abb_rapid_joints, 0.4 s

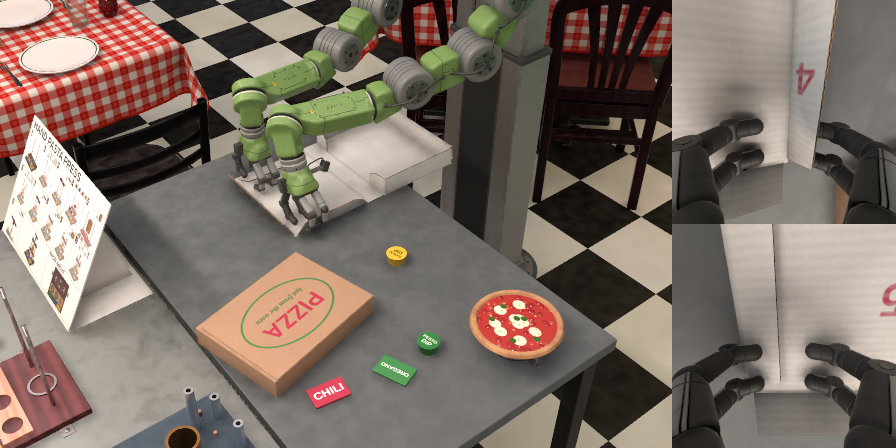R joints -12 30 25 43 137 120 61, 620 -92 1, 1 -3 -100, 1 100 -3, 41, tips 19 -28 128, 18 29 130, -18 29 130, -18 -29 128. L joints -14 28 38 25 22 -116 -39, 621 140 9, 1 29 -96, 0 96 29, 42, tips 18 29 130, 18 -28 131, -18 -29 131, -18 29 130. Torso joints 677. Base. Camera 1423 1417 1241, -44 -64 -63, -81 59 -3
T_ROB_R: MoveAbsJ [-11.8,29.9,24.8,42.6,137.3,120.1,61.1], vmax, fine, tool0;
T_ROB_R: g_MoveTo 40.9;
T_ROB_R: Set_thumb [18.9,-28.1,128.5];
T_ROB_R: Set_index [18.4,28.9,129.8];
T_ROB_R: Set_middle [-18.4,29.4,129.9];
T_ROB_R: Set_ring [-18.4,-28.9,128.4];
T_ROB_L: MoveAbsJ [-13.5,28.4,38.1,24.5,22.0,-115.7,-38.6], vmax, fine, tool0;
T_ROB_L: g_MoveTo 41.6;
T_ROB_L: Set_thumb [17.7,29.3,130.3];
T_ROB_L: Set_index [18.4,-28.3,130.8];
T_ROB_L: Set_middle [-18.4,-28.8,130.9];
T_ROB_L: Set_ring [-18.4,29.4,130.4];
Set_torso [676.9];
Set_base [0.0,0.0,0.0];

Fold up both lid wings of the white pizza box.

T_ROB_R: MoveAbsJ [-11.7,29.9,24.1,42.5,138.5,119.4,61.3], vmax, fine, tool0;
T_ROB_R: g_MoveTo 41.5;
T_ROB_R: Set_thumb [18.9,-26.6,130.4];
T_ROB_R: Set_index [18.4,30.9,131.3];
T_ROB_R: Set_middle [-18.4,29.9,130.3];
T_ROB_R: Set_ring [-18.4,-26.8,131.0];
T_ROB_L: MoveAbsJ [-13.9,27.1,41.3,24.3,28.2,-117.0,-37.9], vmax, fine, tool0;
T_ROB_L: g_MoveTo 52.0;
T_ROB_L: Set_thumb [17.7,28.2,129.2];
T_ROB_L: Set_index [18.4,-39.3,136.1];
T_ROB_L: Set_middle [-18.4,-41.5,134.2];
T_ROB_L: Set_ring [-18.4,27.5,128.1];
Set_base [-0.2,-0.1,0.0];
